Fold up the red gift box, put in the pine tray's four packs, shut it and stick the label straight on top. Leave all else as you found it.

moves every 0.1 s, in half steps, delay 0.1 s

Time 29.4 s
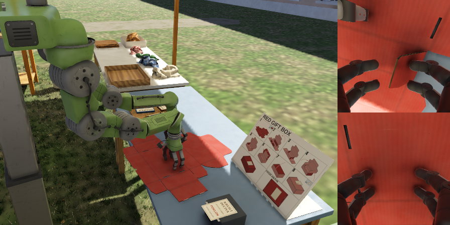C527 R515710525501600501450500586072t518456646i518544647m482545647r482457647e464628470 L520705562516598492438517577044t519530630i518470631m482470631r482530631e438630542

Rm500499500 L505536479501526502500
Rr500494500 L505534485505510502500
L504524492505502502500t499500501
L501508497
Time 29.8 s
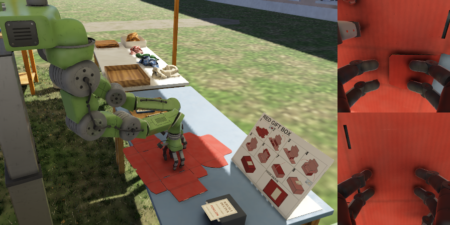C527 R515710525500600501450499586072t518456646i518544647m482544646r482456647e464628470 L521712558513599491451514586044t519530629i518470631m482470631r482530631e443627542

L492482513
L479454531
L454442544t500501501
Rr500494501 L426448543499498503500e434544506
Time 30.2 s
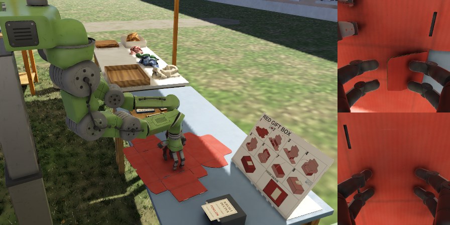C527 R515710525500600501450499586072t518456646i518544647m482544646r482456646e464628470 L518706562513599492451514586044t518530631i518470631m482470631r482530631e440628542

Ri500507500 L402466516496500508500e423550491
L386484485494500508500e411552477
Rr500494501 L377500472492502507500e402548469
L375506472489506504500e400542470
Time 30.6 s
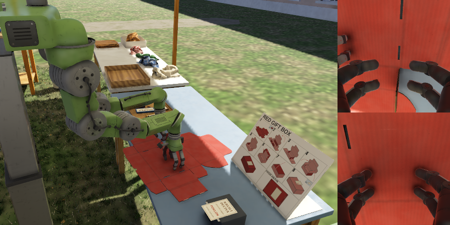C527 R515710525500600501450500586072t518456646i518544646m482544646r482456646e464628470 L497700563510599489451514586044t518530631i518470631m482470631r482530631e423639540

L376514479487508500500
Rr500493501 L375520483484510497500
L373524484483512495500
Ri500508501 L376524485483512495500
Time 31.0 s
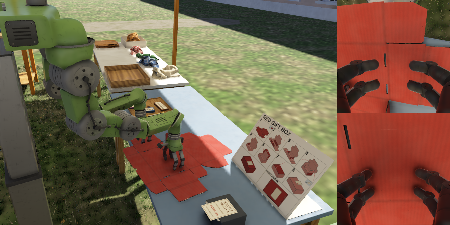C527 R515710525501600501450500586072t518456646i518544646m482544646r482456646e465628470 L471703559511597479457523587044t518530631i518470631m482470631r482530631e401647533

L386522483485512495500
R495518493m500501500 L406518487488510496500
L444510492493506498500
L482504496
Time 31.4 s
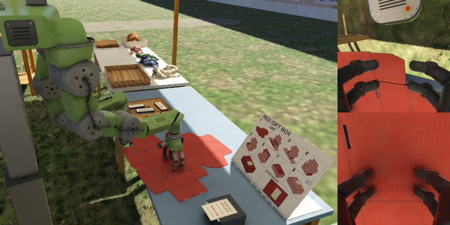C527 R515710525501600501450500586072t518456646i518544646m482544646r482456647e465628470 L449707556513594469465533587044t518530631i518470631m482470631r482530631e385649523

hold
hold
Ri500509501 L503522501496500499500
L505542502491500499500
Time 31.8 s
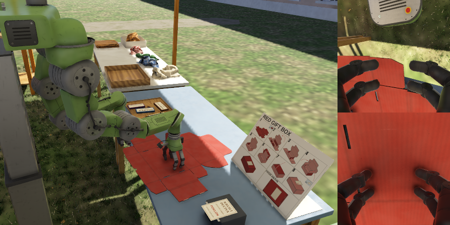C527 R515710525501600501450500586072t518456646i518544646m482544646r482456647e465628470 L448708555513594469465534587044t518530631i518470631m482470631r482530631e384649522

Rr500493501 L507544502489500498500
L506536498490500497500
L506520492
L509506484
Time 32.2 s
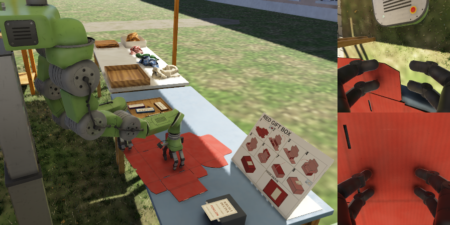C527 R515710525501600501450500586072t518456646i518544646m482544646r482456647e465628470 L449716555514591461466541585044t518530631i518470631m482470631r482530631e387650525

L515498476
Ri500510501 L517496471502500499500
L513486478510500503500
L510478486517500507500
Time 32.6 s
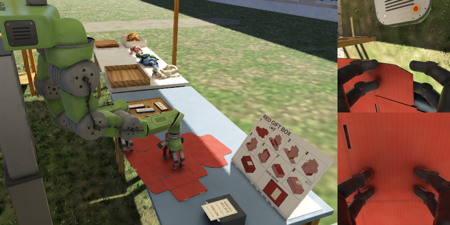C527 R515710525501600501450500586072t518456646i518544647m482544646r482456647e465628470 L452716550514592463466540585044t518530631i518470631m482470631r482530631e386650524

Rr500492500 L511472490525500510500
L517468490527500511500
L522460486521498512500
L527456480514496510500r500499499
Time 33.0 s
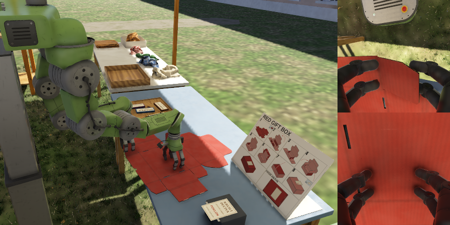C527 R515710525500600501450500586072t518456646i518544647m482544646r482455647e465628470 L454710548507598480463521591044t518530631i518470631m482470631r482531631e384649522

L529460473506496506500
L531464468499496504500r500498499
L531472461498496505500
Ri500511500 L531482457498496505500r500498499
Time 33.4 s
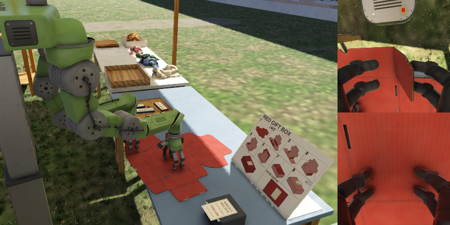C527 R515710525500600501449500586072t518456646i518544647m482544646r482455647e465628470 L460701543503599484459515590045t518530631i518470631m482470631r482531631e387648524

Rr500494500 L529496456497498503500
L526508459495496504500r500498499
L521520469495494504500
Rr500494501 L515530478494492502500r500498500
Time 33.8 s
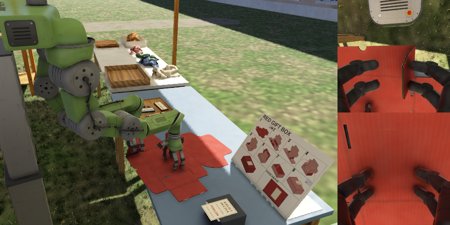C527 R515710525500600501449500586072t518456646i518544646m482544646r482455646e465628470 L466701534500598483456516588045t518530631i518470631m482470631r482531630e391647525

L513534483496492499500
Ri500510501r500494501 L511536483498492501500
L509536484503494501500
L508534487505498502500
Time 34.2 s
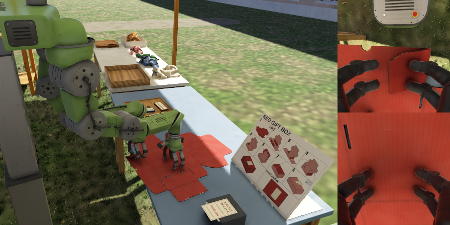C527 R515710525501600501450500586073t518456646i518545646m482544646r482455647e465628470 L468709530500598481451516585045t518530631i518470631m482470631r482529630e393647525

Rr500495501 L506524492r500501501
L502508499
L491484512501500497500r500502502
L483458529501500497500
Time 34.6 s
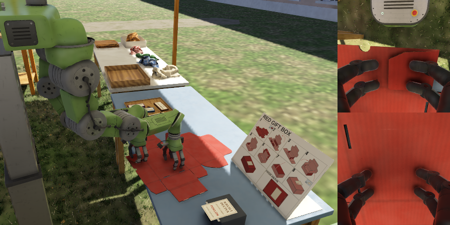C527 R515710525501600501450500586073t518456646i518545647m482544646r482455647e465628470 L469712529499599483450514586045t518530631i518470631m482470631r482528629e395648525

L482444557502500495500r500502502
Ri500509500 L490448578504498492500r500502501
L524466585504498494500r500501500
L558482585505502496500r500500499
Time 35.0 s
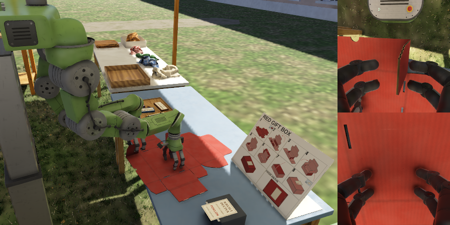C527 R515710525501600501450500586073t518456646i518545647m482544646r482455647e465628470 L467701542504599485450515585045t518530631i518470631m482470631r482531632e392647525

L553496596503512497500
Ri500508500 L522506605499524496500
Rr500495500 L483516606497538497500
L454520603497546499500
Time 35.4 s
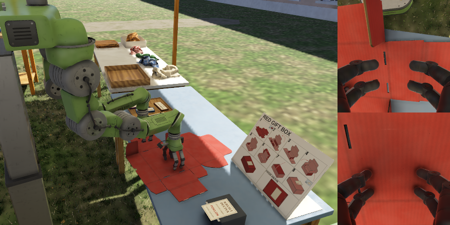C527 R515710525501600500450500586074t518456646i518546646m482544646r482455647e464628470 L475701562505599484461517591045t518530631i518470631m482470631r482531631e404645533

Ri500507500 L441524602497550499500
Ri500507501 L440522600497548497500
Ri500506501 L445520590497544499500
L454518574498538501500
